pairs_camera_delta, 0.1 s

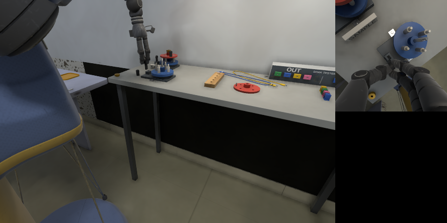R -127 -277 943, 12 91 38, 34 32 -88, 0, tips 0 -9 175, 15 9 178, -15 4 176. Base. Camera 1152, -2 -87 -48

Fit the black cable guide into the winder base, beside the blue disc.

position x=+2 y=+0 z=+0 rotation rx=+0.2 ry=-0.1 rz=+0.1 grip=+1 thumb thumb_x=+0 thumb_y=+6 thumb_z=-2 index index_x=+0 index_y=-7 index_z=-3 middle middle_x=+0 middle_y=-3 middle_z=-1 | base forward=+0 left=+0 turn_left=+0.0
